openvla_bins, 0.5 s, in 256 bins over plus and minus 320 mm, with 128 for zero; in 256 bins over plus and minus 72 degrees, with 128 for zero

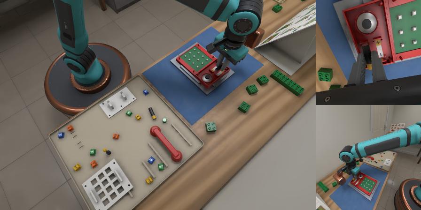R 248 -154 700, 3 43 90, -60 -71 35, 13. Camera 646, -3 -42 -91

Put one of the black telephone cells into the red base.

128 128 128 128 128 127 1
